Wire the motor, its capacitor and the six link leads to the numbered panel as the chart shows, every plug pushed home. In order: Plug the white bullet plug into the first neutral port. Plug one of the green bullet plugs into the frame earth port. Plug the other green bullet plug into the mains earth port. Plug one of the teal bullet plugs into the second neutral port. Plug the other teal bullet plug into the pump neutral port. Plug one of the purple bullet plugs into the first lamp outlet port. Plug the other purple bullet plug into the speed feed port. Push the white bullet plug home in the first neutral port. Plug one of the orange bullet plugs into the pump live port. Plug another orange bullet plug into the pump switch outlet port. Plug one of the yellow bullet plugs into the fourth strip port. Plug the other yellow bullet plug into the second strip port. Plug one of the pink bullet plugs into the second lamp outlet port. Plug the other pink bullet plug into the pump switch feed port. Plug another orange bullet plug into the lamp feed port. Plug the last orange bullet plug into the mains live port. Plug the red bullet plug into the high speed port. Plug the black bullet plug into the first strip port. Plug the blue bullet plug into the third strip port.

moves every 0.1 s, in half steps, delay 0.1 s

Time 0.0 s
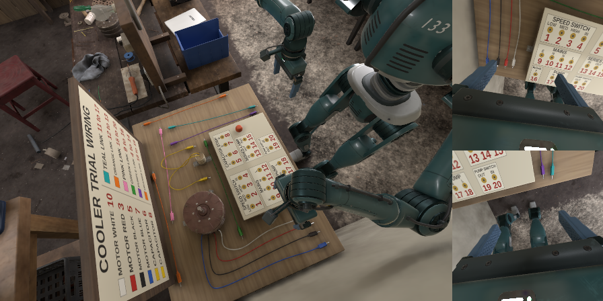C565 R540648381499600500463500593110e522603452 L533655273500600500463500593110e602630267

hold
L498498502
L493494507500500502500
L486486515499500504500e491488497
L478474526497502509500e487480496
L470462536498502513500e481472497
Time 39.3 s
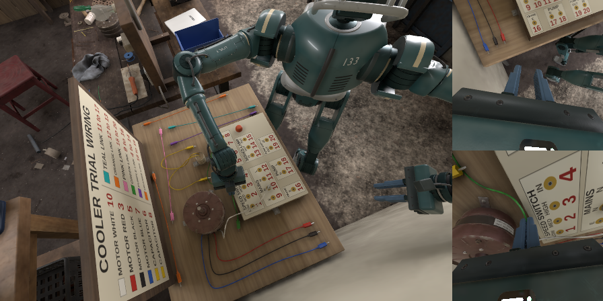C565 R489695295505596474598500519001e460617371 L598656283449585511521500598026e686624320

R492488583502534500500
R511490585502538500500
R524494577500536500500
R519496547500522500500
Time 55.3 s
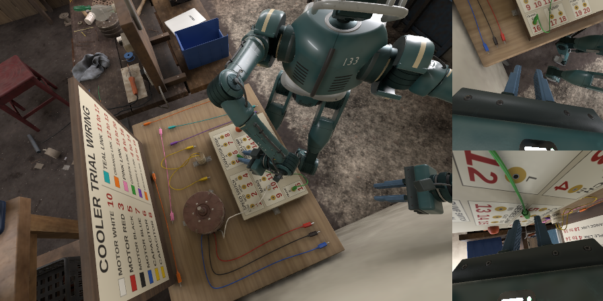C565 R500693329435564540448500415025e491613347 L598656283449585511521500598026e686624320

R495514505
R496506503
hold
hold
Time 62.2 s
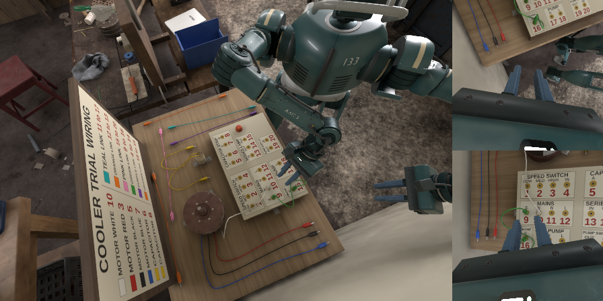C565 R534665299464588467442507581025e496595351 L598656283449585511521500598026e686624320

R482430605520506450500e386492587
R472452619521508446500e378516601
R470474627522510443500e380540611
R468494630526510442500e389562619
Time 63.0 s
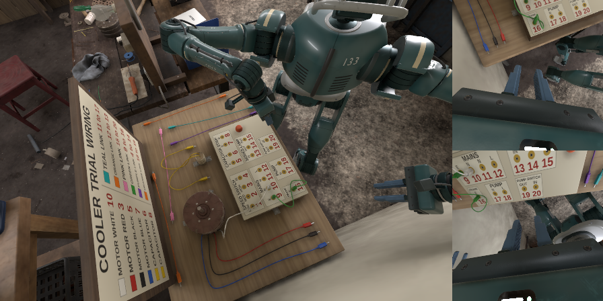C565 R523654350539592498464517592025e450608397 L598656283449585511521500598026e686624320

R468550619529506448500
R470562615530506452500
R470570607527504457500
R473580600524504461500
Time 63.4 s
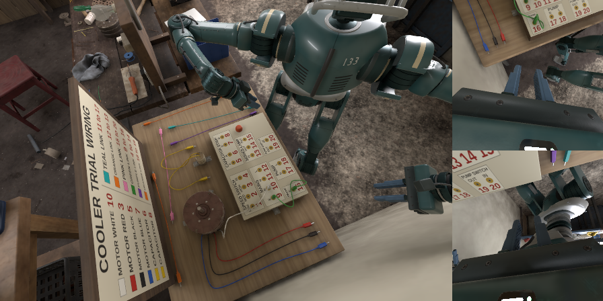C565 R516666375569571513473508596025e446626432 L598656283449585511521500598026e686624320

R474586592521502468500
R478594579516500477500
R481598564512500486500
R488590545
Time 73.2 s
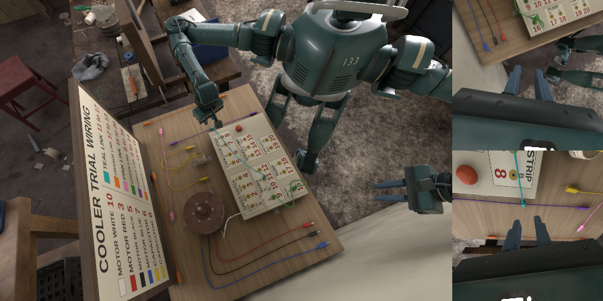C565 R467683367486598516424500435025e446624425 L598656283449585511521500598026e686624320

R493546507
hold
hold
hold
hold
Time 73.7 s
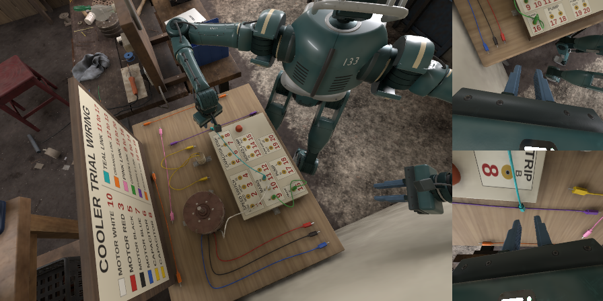C565 R465691368486598516424500435025e446627427 L598656283449585511521500598026e686624320

R503516504500504500500
R507530505500506500500
R509538506500508498500
R509536506498508498500e502500500
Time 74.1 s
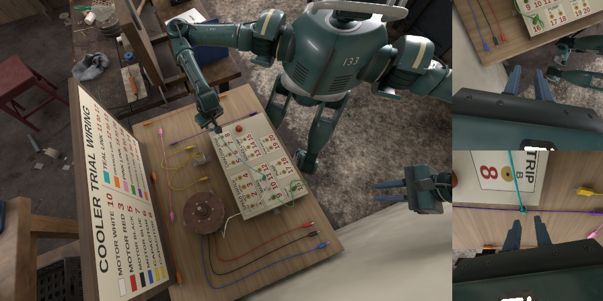C565 R466695369486598517422500437025e446627427 L598656283449585511521500598026e686624320

R505536507
R501534504
R498526502
R498518500
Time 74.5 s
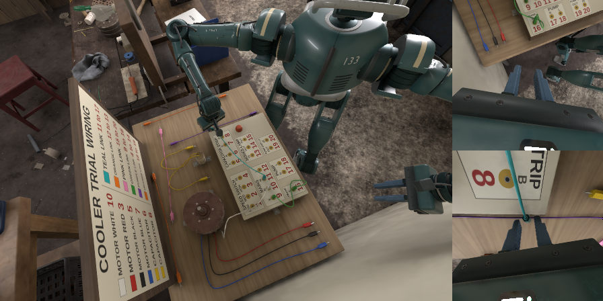C565 R467703370487598516421500439025e446628426 L598656283449585511521500598026e686624320

R498510500
hold
hold
R500500500500500500475
hold
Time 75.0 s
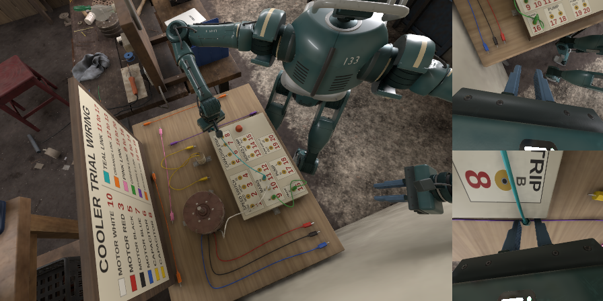C565 R467705370487598516421500439025e446628426 L598656283449585511521500598026e686624320

hold
hold
hold
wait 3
R506462497
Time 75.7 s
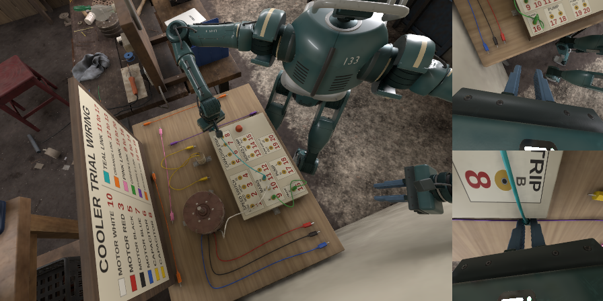C565 R467705370487598516421500439012e445628426 L598656283449585511521500598026e686624320

R513424492500498498500
R523404482498490490500
R534398474499480484500
R547394465496470480500e499468474
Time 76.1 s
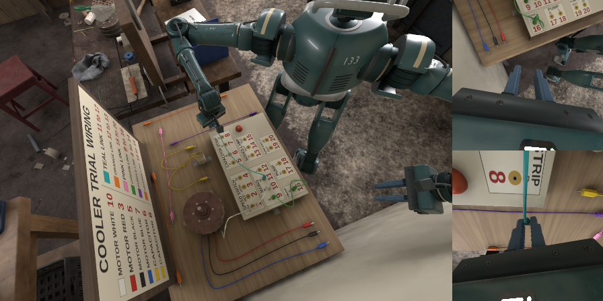C565 R469692368490598515423501437012e446626427 L598656283449585511521500598026e686624320

R557398457494464479500
R566406450493460481500
R575416442493456483500
R582430437492452487500
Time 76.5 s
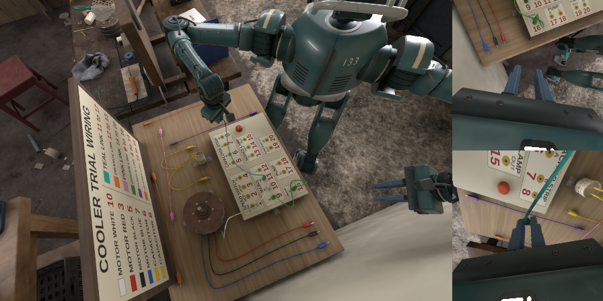C565 R481670359501600510442508419012e446619419 L598656283449585511521500598026e686624320

R587442432492450489500e517454403
R593458429496450489500e526456396
R597472426497450484500e536466392
R600492423500452478500
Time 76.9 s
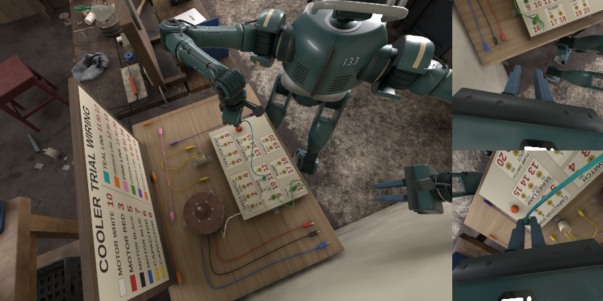C565 R500657345506600507476508403012e450609398 L598656283449585511521500598026e686624320

R598510424501454469500
R597530426501456461500
R593546429501460457500e535552421
R584564436498466454500e531566436
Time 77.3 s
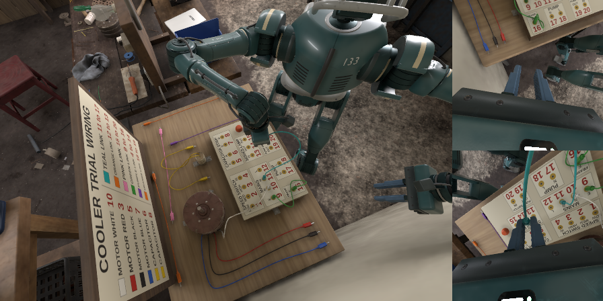C565 R521658329524596513513510401012e458611376 L598656283449585511521500598026e686624320

R573576442498472454500e526580451
R557588453498480464500
R544594464498488476500
R526590477498496488500
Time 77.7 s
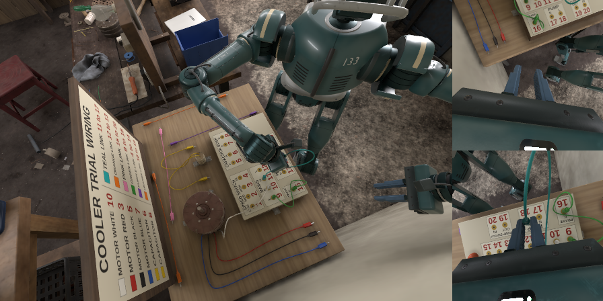C565 R538673316548585521537502407012e466627363 L598656283449585511521500598026e686624320

R512578488
R503548495e506520497
hold
hold
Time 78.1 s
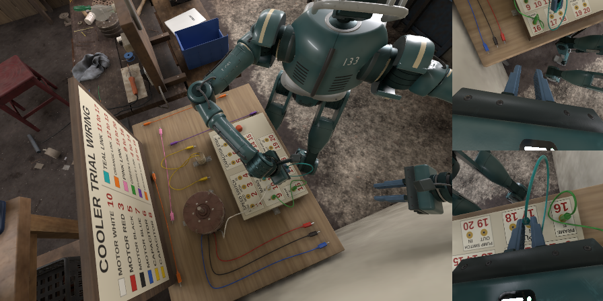C565 R542689313553582522539500408012e469636360 L598656283449585511521500598026e686624320

hold
hold
hold
R498512502
R498520502500498498500
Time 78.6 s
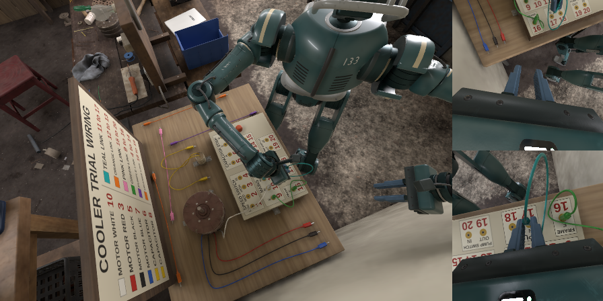C565 R542689313552582521539499408012e469636360 L598656283449585511521500598026e686624320

R500518500
R500512500
R500510500
R500510500
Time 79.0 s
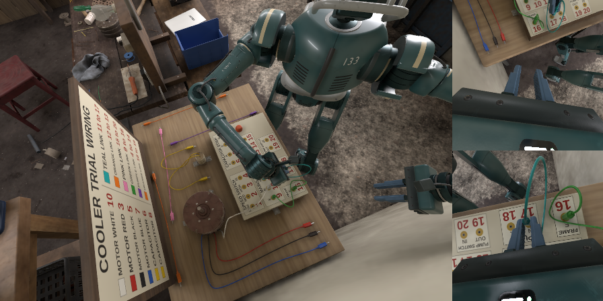C565 R542692313553582522540499408012e469638361 L598656283449585511521500598026e686624320

R500514500
R500520500
R500524500
R500524500
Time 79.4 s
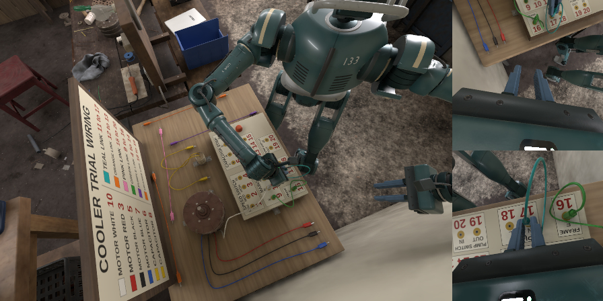C565 R541694313553582522540499408012e469640361 L598656283449585511521500598026e686624320

R500526500498500502500
R500520500
R500520500
hold
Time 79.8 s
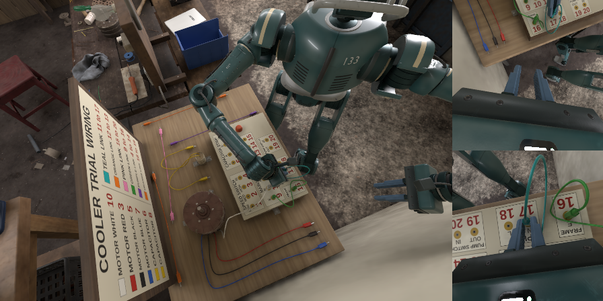C565 R541696313553582522540498408012e469641361 L598656284449585511521500598026e686624320

R500512500
R500504500e500492498
R500502500
hold
hold
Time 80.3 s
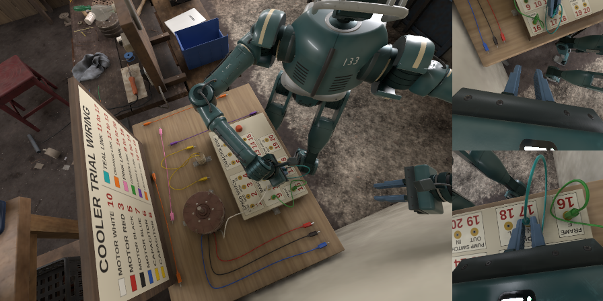C565 R541696313553582522540499408012e469640361 L598656283449585511521500598026e686624320

hold
R500502500500500500513
hold
hold
hold
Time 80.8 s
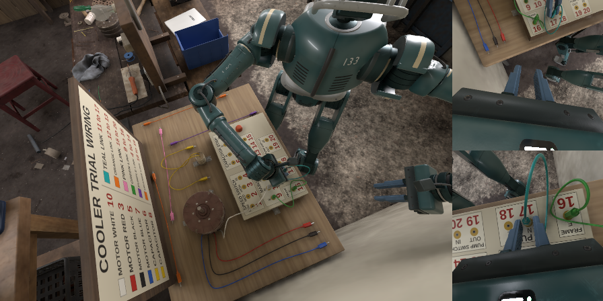C565 R541696313553582522540499408025e469640361 L598656283449585511521500598026e686624320

R500494500
R489464496
R476428492500500502500
R468402491497500509500e487438506
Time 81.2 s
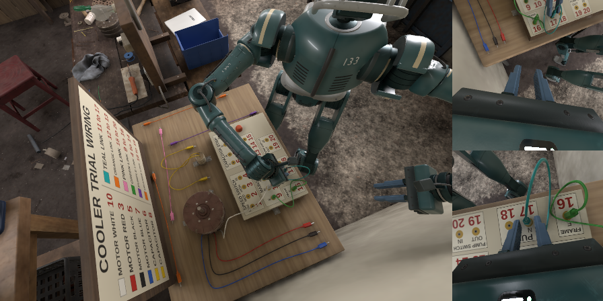C565 R541693313553582522540499408025e469638361 L598656283449585511521500598026e686624320

R465392498493500518500
R456390506490500524500
R443394512491500528500
R425408524490500532500e482424536
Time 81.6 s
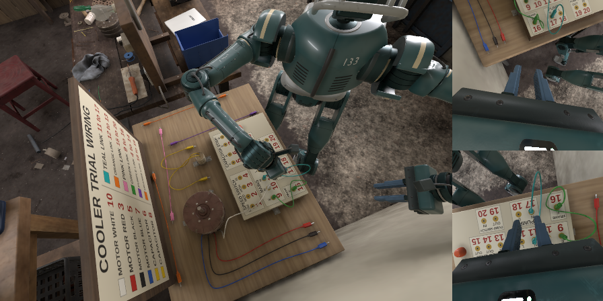C565 R533670312543589517539499408025e466624363 L598656283449585511521500598026e686624320

R410422532486500537500e475430551
R398444541485500539500e468448562
R386464545485500541500e466462571
R382484547485500541500e465480575
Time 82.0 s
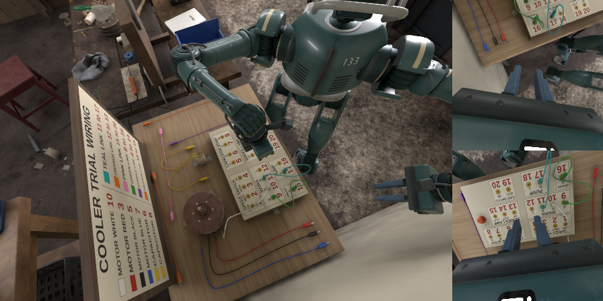C565 R514653319518598507539499408025e460609374 L598656283449585511521500598026e686624320

R379496550485500543500e465490579
R379510550484502546500e466502583
R379520550484502546500e468514585
R382528547484500546500e471526586
